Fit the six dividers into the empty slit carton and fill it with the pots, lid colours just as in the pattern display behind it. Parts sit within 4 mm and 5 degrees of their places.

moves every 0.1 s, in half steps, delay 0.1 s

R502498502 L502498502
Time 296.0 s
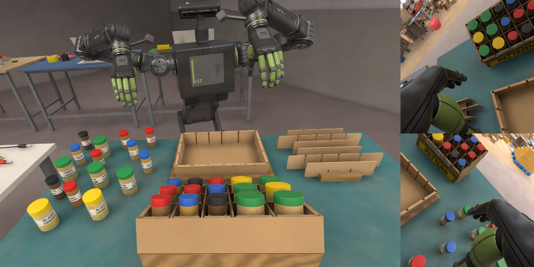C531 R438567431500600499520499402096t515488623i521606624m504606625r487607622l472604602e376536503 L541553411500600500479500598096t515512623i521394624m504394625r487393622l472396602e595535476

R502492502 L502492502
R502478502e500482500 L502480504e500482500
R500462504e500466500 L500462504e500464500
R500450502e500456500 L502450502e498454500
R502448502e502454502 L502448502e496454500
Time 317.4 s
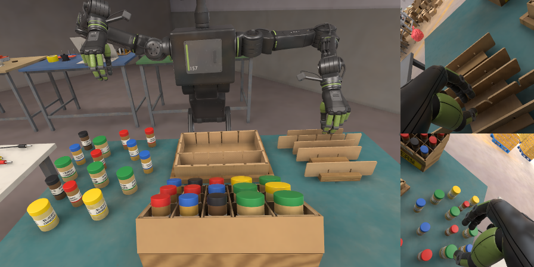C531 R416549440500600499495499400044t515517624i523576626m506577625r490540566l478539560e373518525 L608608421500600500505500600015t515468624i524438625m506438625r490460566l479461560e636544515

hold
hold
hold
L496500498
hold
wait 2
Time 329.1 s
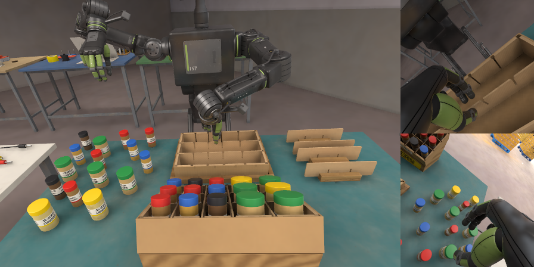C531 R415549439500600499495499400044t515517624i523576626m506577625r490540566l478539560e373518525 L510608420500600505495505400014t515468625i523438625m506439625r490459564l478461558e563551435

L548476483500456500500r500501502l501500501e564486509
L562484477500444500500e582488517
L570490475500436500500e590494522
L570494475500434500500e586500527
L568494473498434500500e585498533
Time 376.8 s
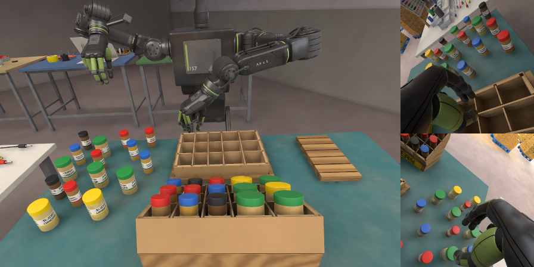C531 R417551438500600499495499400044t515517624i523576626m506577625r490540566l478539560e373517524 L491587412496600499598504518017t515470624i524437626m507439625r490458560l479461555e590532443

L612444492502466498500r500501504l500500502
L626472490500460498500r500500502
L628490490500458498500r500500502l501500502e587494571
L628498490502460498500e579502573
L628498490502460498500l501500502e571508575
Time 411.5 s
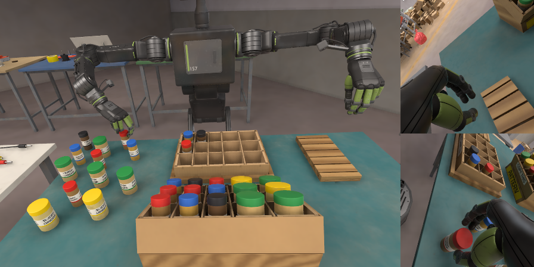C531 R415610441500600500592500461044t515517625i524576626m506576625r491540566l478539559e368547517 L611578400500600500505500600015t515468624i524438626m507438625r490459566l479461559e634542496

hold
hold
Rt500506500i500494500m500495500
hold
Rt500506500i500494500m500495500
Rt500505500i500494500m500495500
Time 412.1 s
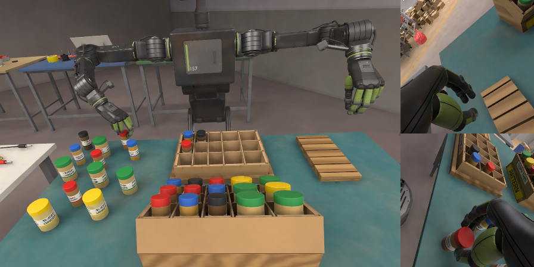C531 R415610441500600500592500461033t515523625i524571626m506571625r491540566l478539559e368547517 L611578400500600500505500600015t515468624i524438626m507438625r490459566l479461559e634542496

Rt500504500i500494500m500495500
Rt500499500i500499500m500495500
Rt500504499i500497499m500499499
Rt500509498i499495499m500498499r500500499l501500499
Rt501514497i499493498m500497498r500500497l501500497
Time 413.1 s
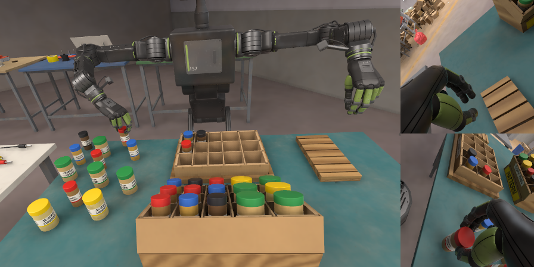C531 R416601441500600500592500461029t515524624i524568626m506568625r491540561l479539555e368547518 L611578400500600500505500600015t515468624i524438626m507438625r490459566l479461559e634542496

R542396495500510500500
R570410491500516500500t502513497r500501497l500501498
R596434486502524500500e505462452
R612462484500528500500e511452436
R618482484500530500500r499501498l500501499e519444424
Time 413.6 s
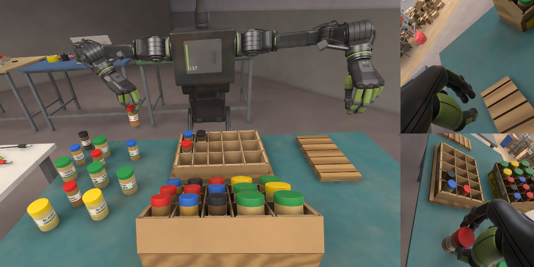C531 R436580438499600500584500445029t515524624i524568626m506568625r491541558l479540553e369539508 L611578400500600500505500600015t515468624i524438626m507438625r490459566l479461559e634541496

R620494486500530500500
R622498486500530500500
R622500486498530498500r500502499l500501499
R622500484498530498500
R622498484498530498500e598436384
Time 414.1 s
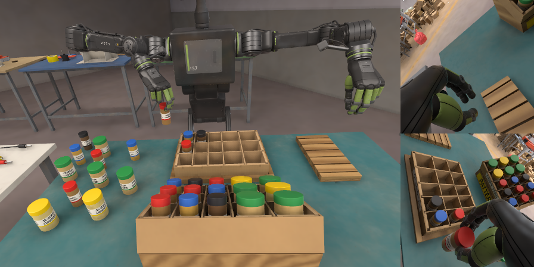C531 R472580433499600500564501423029t515524624i524568626m506568625r490543556l478542551e382522480 L611578400500600500505500600015t515468624i524438626m507438625r490459566l479461559e634541496

R622498486498530498500e616440392
R622498486498532498500e630452402
R616498486500530498500e633466418
R604498488500526498500e625476438
R578512491498520498500
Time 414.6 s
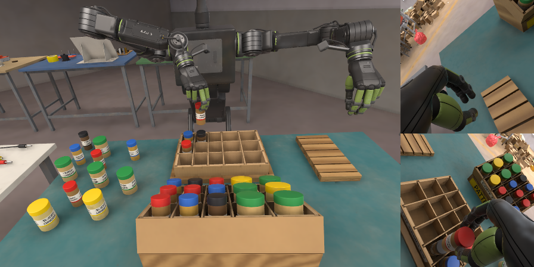C531 R501580430500600501544501410029t515524624i524568626m506568625r490543556l478542551e416510456 L611578400500600500505500600015t515468624i524438626m507438625r490459566l479461559e634541497

R548534495498514500500
R520550500
R504556502
R498542504500500498500
R498518504
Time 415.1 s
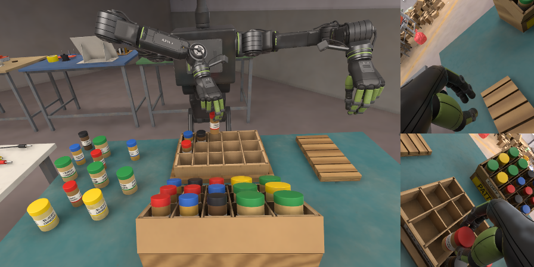C531 R508592429500600500538500407029t515524624i524568626m506568625r490543556l478542551e426516449 L611578400500600500505500600015t515468624i524438626m507438625r490459566l479461559e634541496

hold
hold
R498498502
R496512502500500498500e504504498
R496534502500500496500
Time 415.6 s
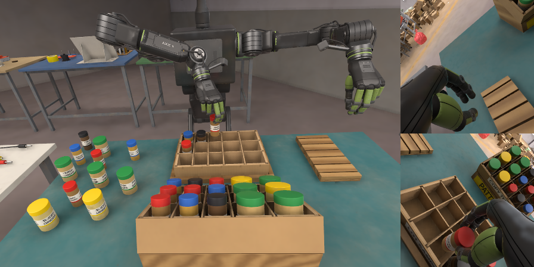C531 R508593429500600500538500407029t515524624i524568626m506568625r490543556l478542551e426516448 L611578400500600500505500600015t515468624i524438626m507438625r490459566l479461559e634541497

R496552504500500496500
R496560504
R498554504
R498542502e512526490
R498524502e508516494
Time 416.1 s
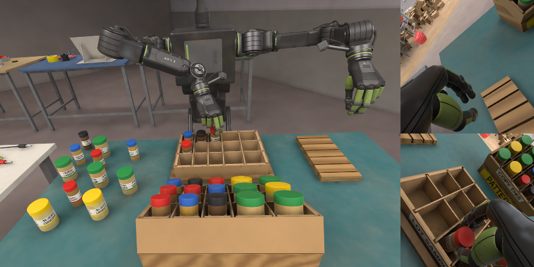C531 R508608429502600500538500407029t515524624i524568626m506568625r490543556l478542551e427526445 L611578400500600500505500600015t515468624i524438626m507438625r490459566l479461559e634541496

R498508502e502510496
R498500502e502502498
hold
hold
Rt501507499i499496499m500498500
Rt499500500i500499500m500499500
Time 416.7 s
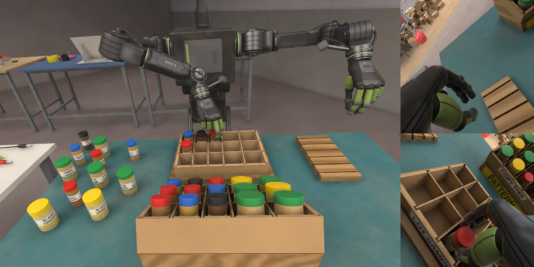C531 R508609429502600500538499407030t515524624i524568626m506568625r490543556l478542551e428527444 L611578400500600500505500600015t515468624i524438626m507438625r490459566l479461559e634541497

Rt500498500i500502500m500502500
Rt500496500i500504500m500504500
Ri500504500m500504500
Ri500504500
Rr500499502l500500503
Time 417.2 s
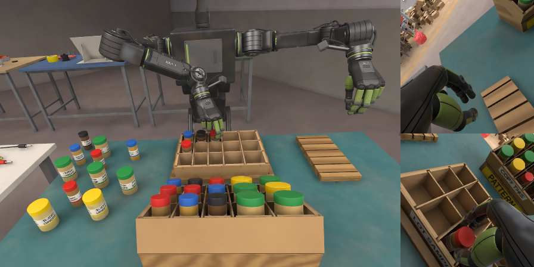C531 R508609429502600500538500407038t515520624i524573626m506573625r490543556l478542551e428527444 L611578400500600500505500600015t515468624i524438626m507438625r490459566l479461559e634541497

Rm500501500r500498506l501498505
R498480502r500498504l501497505
R498452502t500501500r500499506l501498504
R484440498r500499505l500500503
R462452495500502500500i500499500l500500502
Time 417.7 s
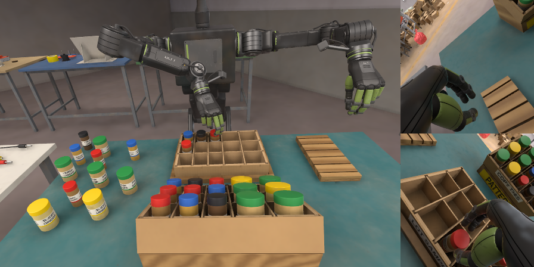C531 R506601429502600500538499407039t515520624i524574626m506573625r490540564l479539557e425522446 L611578400500600500505500600015t515468624i524438626m507438625r490459566l479461559e634541497

R432472487500506500500l500500502e437478531
R402488482500508500500r500500501e413486543
R380496478500508500500e397500556
R372498478500508500500e391508568
R372500478500508502500e399510574
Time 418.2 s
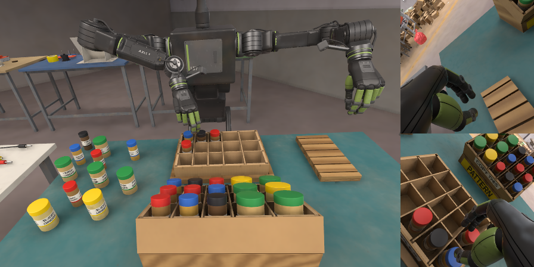C531 R477598423502600500531499405038t515520624i524573626m506573625r490540566l478539559e401520460 L611578400500600500505500600015t515468624i524438626m507438625r490459566l479461559e634541496

R374500478500508502500
R374498478500510502500e411536585
R372498476500510502500e417550589
R370500476500510502500e431552589
R370500476500508502500e447536585
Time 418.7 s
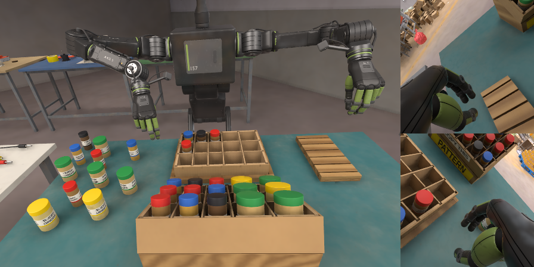C531 R442598416501600500522500403038t515520624i524573626m506573625r490540566l478539559e378530483 L611578400500600500505500600015t515468624i524438626m507438625r490459566l479461559e634541497

R372500478500508500500e459538579
R374496476500508500500e469540567
R374500478500510502500e479530554
R376504478500510502500e487516542
R394508482500506502500
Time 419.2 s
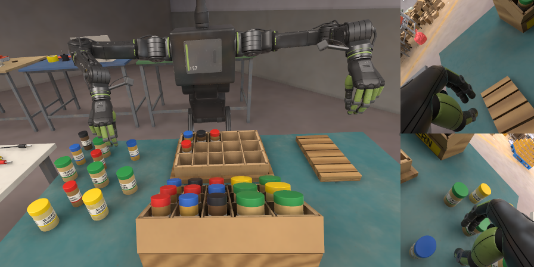C531 R412599411501600500515500401038t515520624i524573626m506573625r490540566l478539559e370538500 L611578400500600500505500600015t515468624i524438626m507438625r490459566l479461559e634541496

R422512485500504502500
R452514493500504502500
R480506498
hold
hold
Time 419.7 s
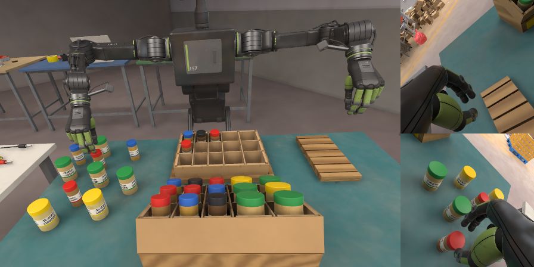C531 R400601408500600500512500401038t515520624i524573626m506573625r490540566l478539559e370540502 L611578400500600500505500600015t515468624i524438626m507438625r490459566l479461559e634541496

hold
hold
R502498502
hold
hold
hold
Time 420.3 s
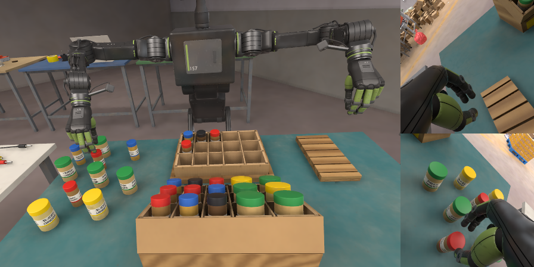C531 R400601408500600500512500401038t515520624i524573626m506573625r490540566l478539559e370540502 L611578400500600500505500600015t515468624i524438626m507438625r490459566l479461559e634541496

R500506502t500497500i500503500m500503500
R500514502
R500524502
R500530502
R500530502
R498524502
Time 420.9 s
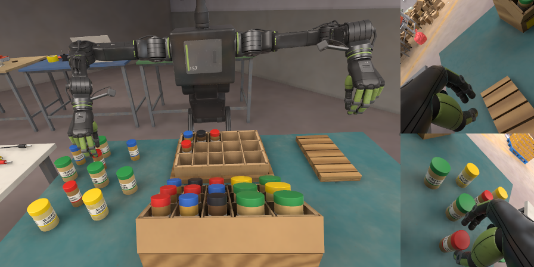C531 R400607408500600500512500401043t515518624i524576626m506576625r490540566l478539559e370541501 L611578400500600500505500600015t515468624i524438626m507438625r490459566l479461559e634541496

R498512502
hold
R500498502
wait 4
R498498502
hold
hold
hold
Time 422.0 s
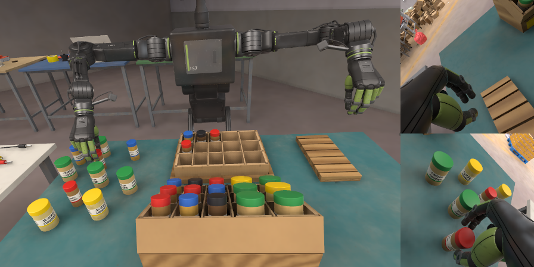C531 R400609408500600500512500401044t515518624i524576626m506576625r490540566l478539559e370541501 L611578400500600500505500600015t515468624i524438626m507438625r490459566l479461559e634541496

Rt500506500i499494500m500495500
hold
Rt500506500i500493500m500495500
Rt500505500i500493500m500495500
Rt500499500i500493500m500495500
Rt500499500i500499499m500495500
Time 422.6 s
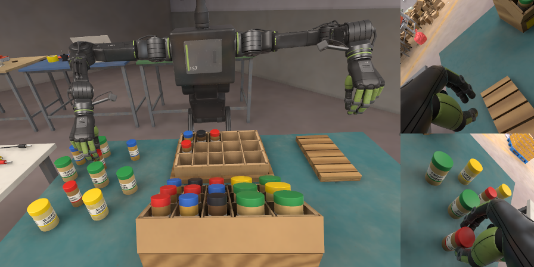C531 R400609408500600500512500401031t515522625i524568626m506569625r490540566l478539559e370541501 L611578400500600500505500600015t515468624i524438626m507438625r490459566l479461559e634541496

Rt501505499i500496499m500499500
Rt501512498i499496499m500499499r500500499l501500499
Rt501516497i499494499m500498499r500500497l501500497
Ri499493498m500496498
R500482502i499492498r500500497
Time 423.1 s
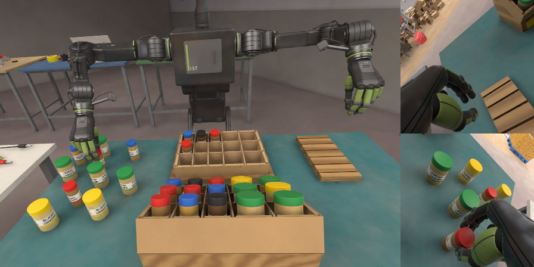C531 R400609408500600500512500401029t514524624i524568626m507569625r490540563l479539557e370541501 L611578400500600500505500600015t515468624i524438626m507438625r490459566l479461559e634541496

R500452500r500500497l500500498
R508420500l500500498
R522398502500498500500t502513497r500500497l500501498
R546396503500494500500r500500497l501501498e504472494
R574408505500492500500e510464478
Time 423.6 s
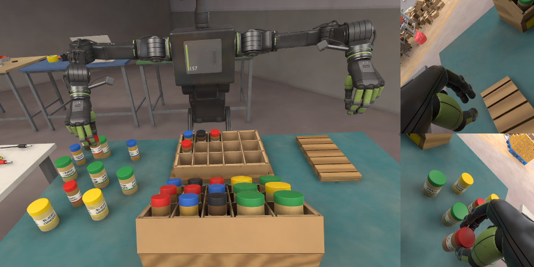C531 R405589408500600500514500401029t514524624i524568626m507568625r490540559l479540554e370538502 L611578400500600500505500600015t515468624i524438626m507438625r490459566l479461559e634541496

R598434506500490500500r500501498l500501498e513464466
R614462506500488500500e519468452
R620482506500486500500e525466444
R622494508500486500500r499501499l500501499e531466437
R622498508500486500500e537466433
